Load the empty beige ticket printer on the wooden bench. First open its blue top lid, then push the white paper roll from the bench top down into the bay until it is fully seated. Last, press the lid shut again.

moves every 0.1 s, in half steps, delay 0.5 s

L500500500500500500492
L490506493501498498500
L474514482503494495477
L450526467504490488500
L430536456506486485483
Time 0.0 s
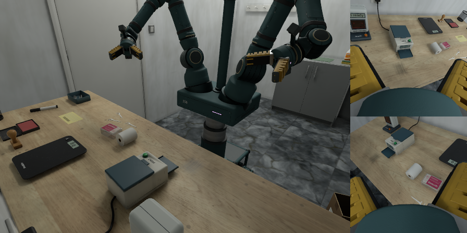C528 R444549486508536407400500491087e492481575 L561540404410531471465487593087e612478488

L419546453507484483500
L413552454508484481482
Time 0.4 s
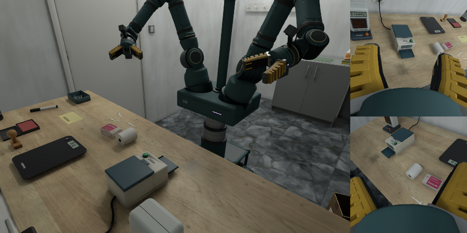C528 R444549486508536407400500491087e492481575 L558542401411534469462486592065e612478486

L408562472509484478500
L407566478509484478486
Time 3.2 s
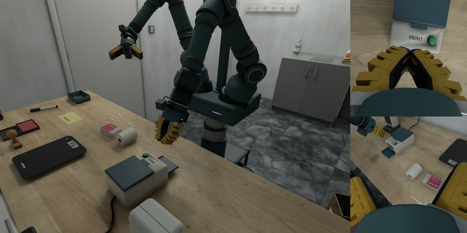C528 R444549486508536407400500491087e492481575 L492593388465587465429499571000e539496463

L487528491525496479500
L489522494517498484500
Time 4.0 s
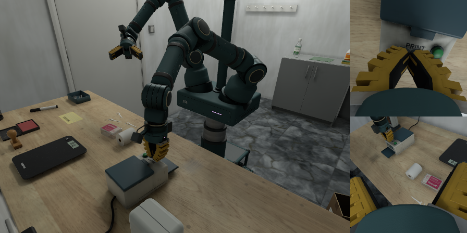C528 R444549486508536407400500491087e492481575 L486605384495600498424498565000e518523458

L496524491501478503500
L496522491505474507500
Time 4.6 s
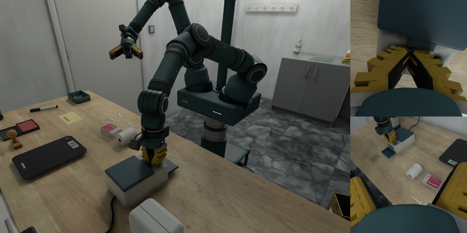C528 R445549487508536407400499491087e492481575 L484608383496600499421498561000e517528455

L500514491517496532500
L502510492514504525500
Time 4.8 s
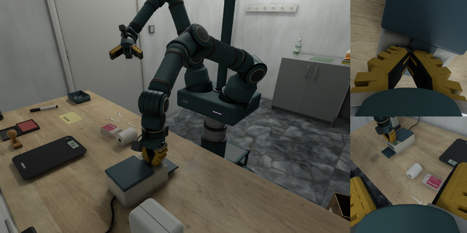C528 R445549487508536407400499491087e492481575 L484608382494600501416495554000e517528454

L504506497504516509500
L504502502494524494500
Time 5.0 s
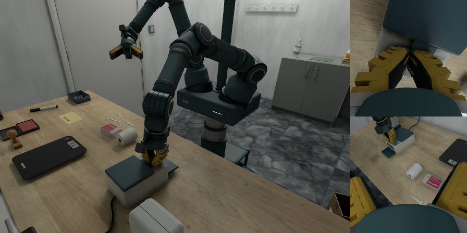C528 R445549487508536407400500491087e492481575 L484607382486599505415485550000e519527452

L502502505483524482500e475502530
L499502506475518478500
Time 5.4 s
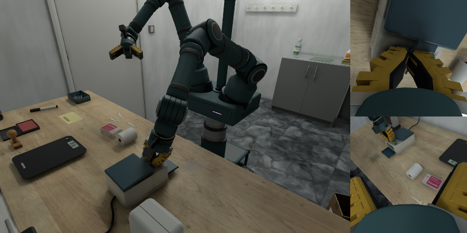C528 R444549487508536407400500491087e492481575 L485606382469594516420465549000e526523445

L488502496462506498500
L486500493464504508500
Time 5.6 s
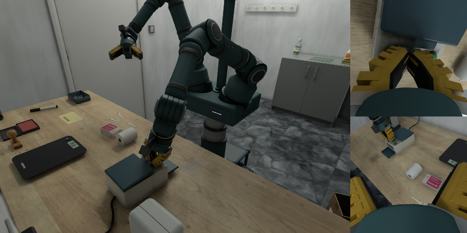C528 R444549486508536407400500491087e492481575 L485606382474595515424470558000e526523445

L487496491466502518500
L489492494469500524500
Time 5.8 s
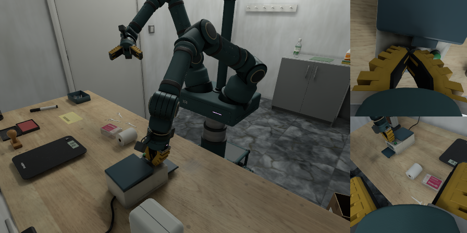C528 R444549486508536407400500491087e492481575 L485607383483598507425482564000e523524449

L489486492470500527500
L489480490472500528500
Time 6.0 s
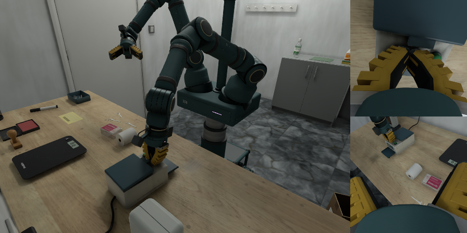C528 R444549486508536407400500491087e492481575 L484607383487599495427494568000e520522455

L489474490472500528500
L487468486474500527500
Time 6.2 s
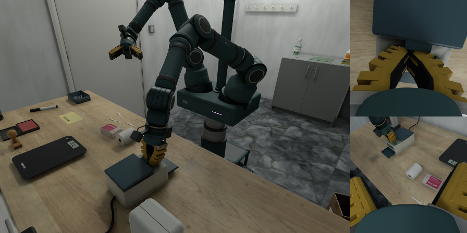C528 R444549486508536407400500491087e492481575 L483607382483597483428499569000e519520459

L481456481478498520500
L472448472483498516500
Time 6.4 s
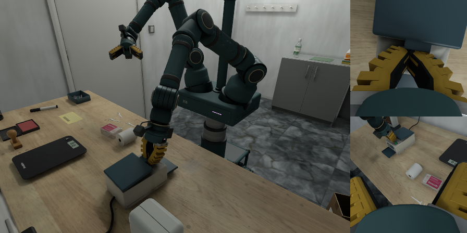C528 R444549487508536407400500491087e492481575 L482606382474592472428500569000e520516461

L460446465489500512500
L454448455494500508500
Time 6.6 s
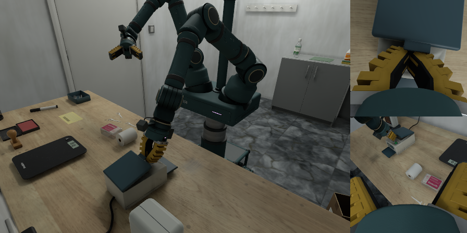C528 R444549486508536407400500491087e492481575 L481604381465586464428500569000e525511459

L448458452495502504500
L445466450494500503500
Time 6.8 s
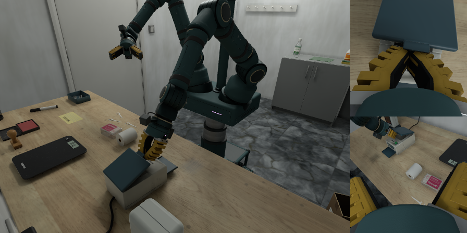C528 R444549486508536407400500491087e492481575 L479600379458579456428500569000e534506454

L453480452495500504500
L460490461496500503500
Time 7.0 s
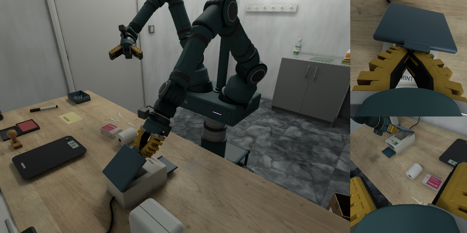C528 R444549486508536407400500491087e492481575 L476595376454575452427500569000e538504451

L470496471496500503500
L478500482
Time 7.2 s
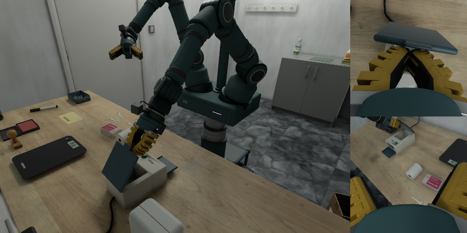C528 R444549486508536407400500491087e492481575 L471590371453573450427500569000e535506453

L491500491499500502500
hold
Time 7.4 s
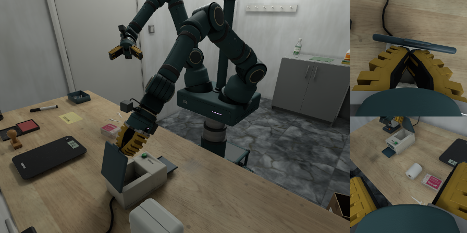C528 R444549486508536407400500491087e492481575 L466587366452571449427500569000e529510455

hold
L500500500
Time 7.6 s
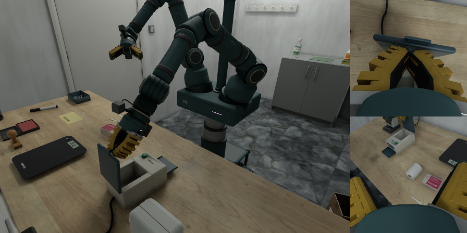C528 R444549486508536407400500491087e492481575 L462586363451570448428500569000e525515454

L501500503500502500510
L509494514500508500506
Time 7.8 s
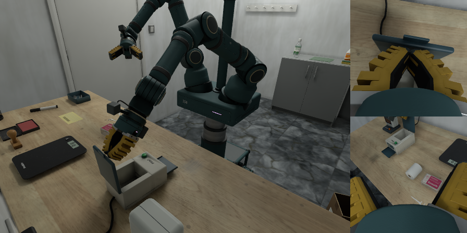C528 R444549486508536407400500491087e492481575 L460586361451570448428500569000e524518453

L519486528499514497513
L521482545500524496500
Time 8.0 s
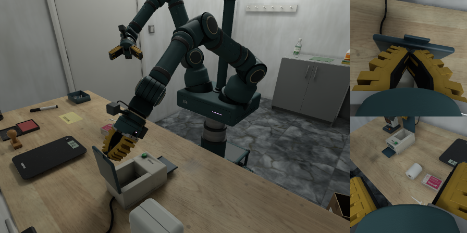C528 R444549486508536407400500491087e492481575 L460586361450570448428500569000e524518453

L515484558500534496527
L505490559500540496500e548460491
L499498554501540494514e531476494
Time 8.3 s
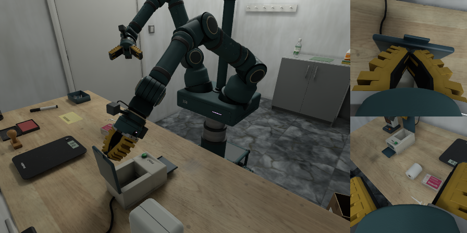C528 R444549486508536407400500491087e492481575 L460586361450570448428500569000e524518453

L492500554501540494500
L491502556501540494514
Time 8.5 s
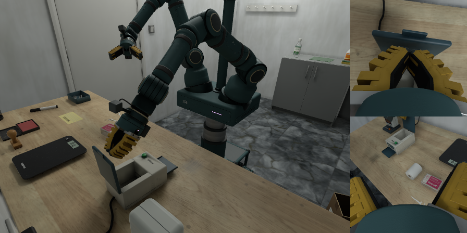C528 R444549486508536407400500491087e492481575 L462585363448570450431501572002e527514453

L492500554501538494500
L492502557503540495514
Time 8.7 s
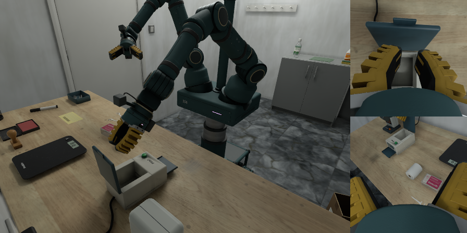C528 R444549486508536407400500491087e492481575 L463583370444571456440502580029e533508452

L491504556503540495500
L490506553501540494513
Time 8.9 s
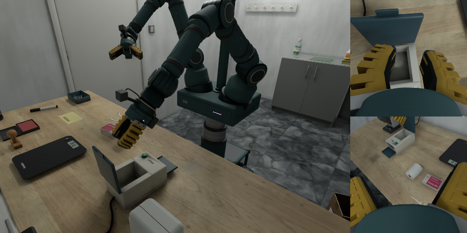C528 R444549486508536407400500491087e492481575 L463582375440572464452503587044e537506451

L490510553501540494500
L491512556501540494500
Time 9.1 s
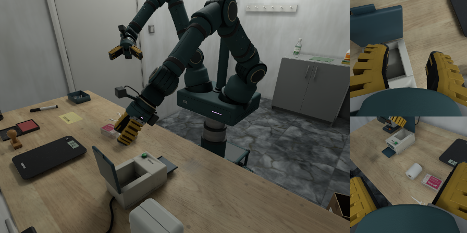C528 R444549486508536407400500491087e492481575 L462582381437573473465504593059e539504451

L490518565501540494500
L488524570500538496500
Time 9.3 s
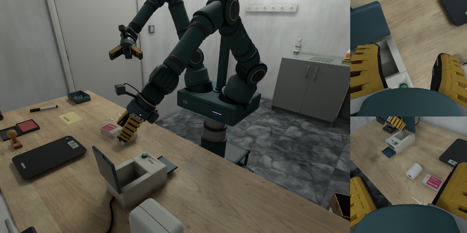C528 R444549486508536407400500491087e492481575 L462582387436574482478504598073e540503451

L487530577500540496500
L488534575501540494500
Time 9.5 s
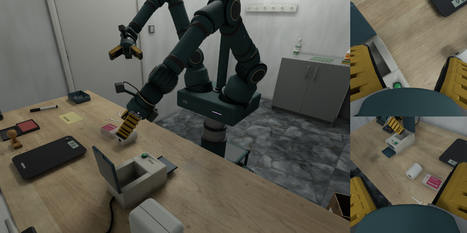C528 R444549486508536407400500491087e492481575 L461583392435576492492504600086e541503450

L488538575501540494500
L488540575501540494500
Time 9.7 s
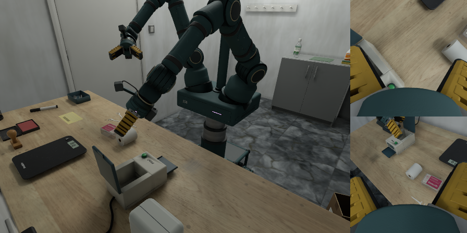C528 R444549486508536407400500491087e492481575 L460584398436577501507504600087e541503450

L490538567501538494500
L489532560500532496500
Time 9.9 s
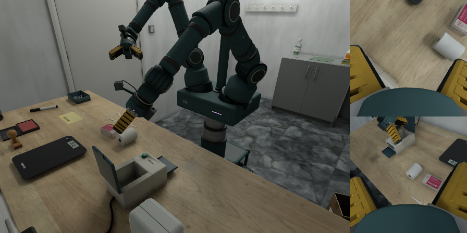C528 R444549486508536407400500491087e492481575 L458586405439578510520504598087e540503450

L493526548502526496500
L494516533501518498500
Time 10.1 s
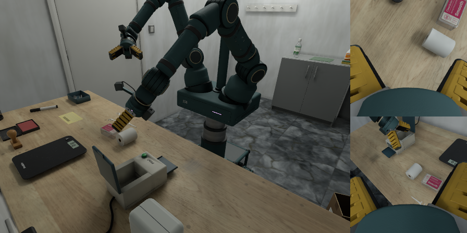C528 R444549486508536407400500491087e492481575 L457590413442579518534503594087e538505451

L499508515
hold
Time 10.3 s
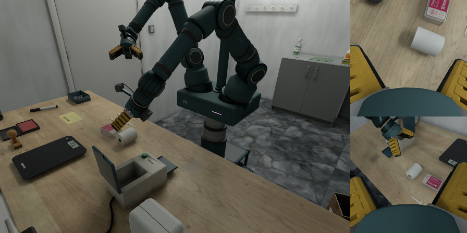C528 R444549486508536407400500491087e492481575 L456594421447581526547502588087e536506451

L500500500500500500500
hold
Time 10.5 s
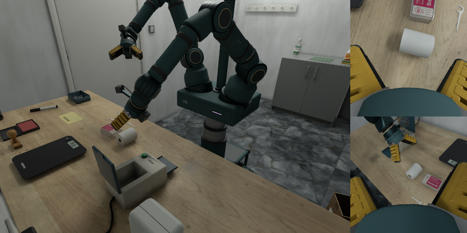C528 R444549486508536407400500491087e492481575 L455597427452581532557501582087e533508452

L498504499
L496518503
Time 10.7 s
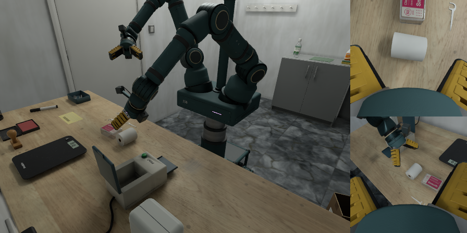C528 R444549486508536407400500491087e492481575 L454599431455582536563500578087e532509452

L492536507
L488548510
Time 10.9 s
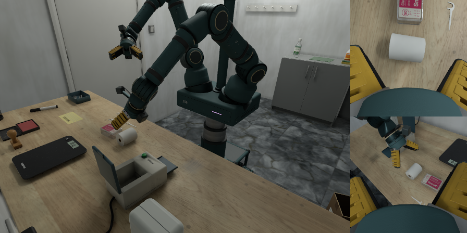C528 R444549486508536407400500491087e492481575 L454600431455582537564500577087e532509452

L485552510500502500500
L488544510
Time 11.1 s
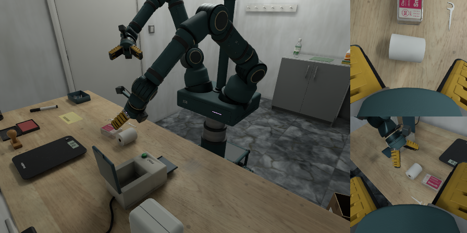C528 R444549486508536407400500491087e492481575 L454600431455582537564500577087e532510452

L490536511500500500460
L490530511500500500460
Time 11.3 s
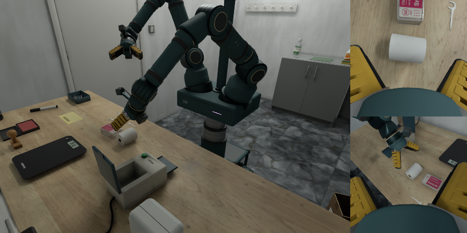C528 R444549486508536407400500491087e492481575 L454602432455582537564500577087e531510452

L488524510500500500460
L493516505
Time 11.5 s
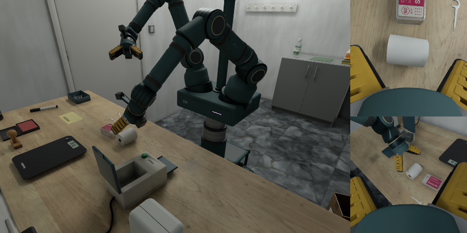C528 R444549486508536407400500491087e492481575 L452607433456582537564500577087e529513451

L496504503500500500460
L500500500500500500490
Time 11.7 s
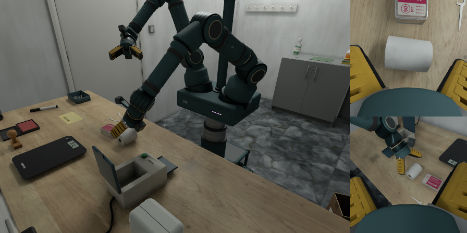C528 R444549486508536407400500491087e492481575 L451611434456582537564500576087e527516450

L500498500500500500490
L500500500500500500490
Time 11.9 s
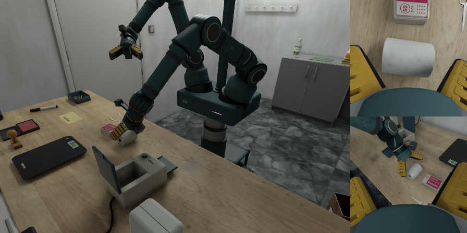C528 R444549486508536407400500491087e492481575 L450614435456582537564500576083e526518450

L500500500500500500490
hold
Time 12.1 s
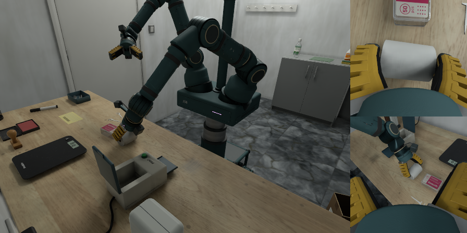C528 R444549486508536407400500491087e492481575 L449616435456582537564500577066e525520450

hold
L503476495500498500500e503484511
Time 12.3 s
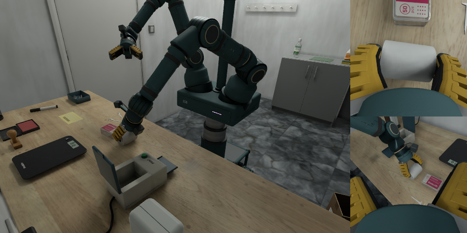C528 R444549486508536407400500491087e492481575 L449616435456582537564500576065e525520450

L507454488500494500500
L514430469501482503500
L523426451504470502500
L526430442505464503500
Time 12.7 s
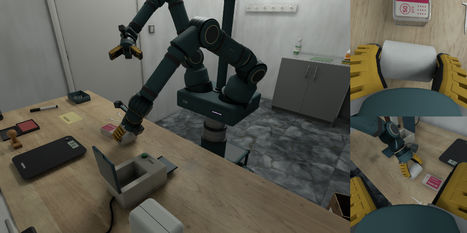C528 R444549486508536407400500491087e492481575 L449616435456582537564500577065e525520450

L524444445505462503500
L521460452505460503500
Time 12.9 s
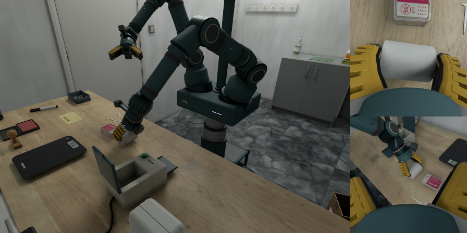C528 R444549486508536407400500491087e492481575 L449613435456582537564500577065e525519450

L517474464505462503500
L514480469505462503500
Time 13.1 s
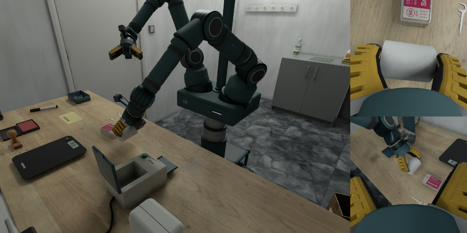C528 R444549486508536407400500491087e492480575 L451606431452581533557500582065e528514452

L514480469505460503500
L514482469504460502500
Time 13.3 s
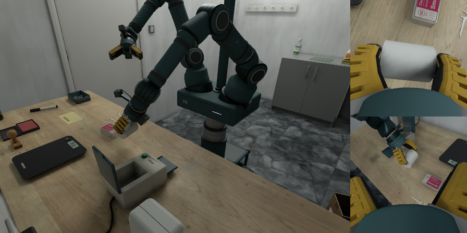C528 R444549486508536407400500491087e492480575 L454599425447580529546499589065e532510451

L515482467504460502500
L515484467505460503500
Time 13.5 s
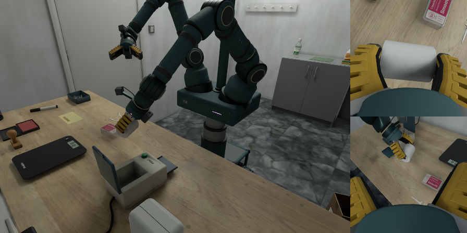C528 R444549486508536407400500491087e492480575 L456595421443579522533497594065e536506451

L515482467505460503500
L515484467505462503500
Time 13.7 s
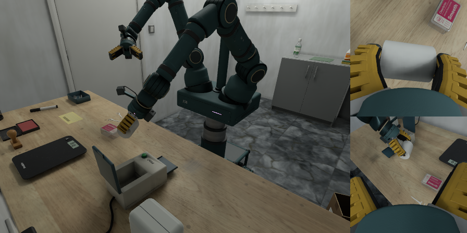C528 R444549486508536407400500491087e492481575 L457594417440578516520496598065e538504452

L515484467504462502500
L516486465505460503500
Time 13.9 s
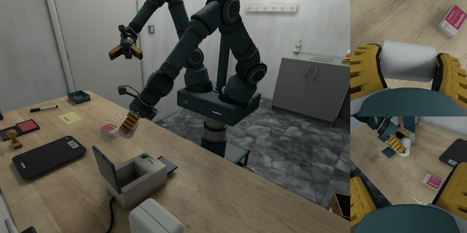C528 R444549486508536407400500491087e492481575 L459592414437577508506494600065e540502452

L516488465505460503500
L523488449504462502500
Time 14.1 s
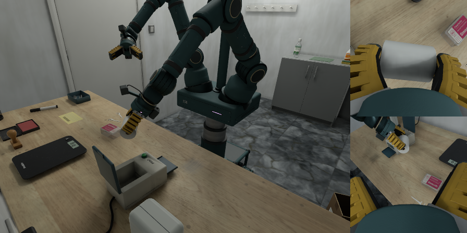C528 R444549486508536407400500491087e492481575 L460590410436577500491492599065e542500453

L531488433504464502500
L540492412504468502500
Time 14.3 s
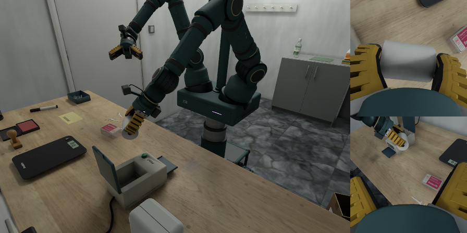C528 R444549486508536407400500491087e492480575 L462588407436576493478490597065e543499454

L541500402504468502500
L526518399504470502500
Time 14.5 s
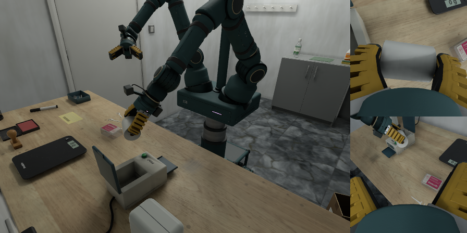C528 R444549486508536407400500491087e492480575 L464587404436576485465488593065e543498455

L505534414504474502500
L489538440502482501500
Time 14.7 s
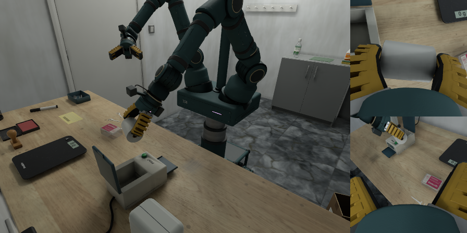C528 R444549486508536407400500491087e492480575 L466586398439576478452487587065e543497456

L486530463499488502500
L491514484499494502500
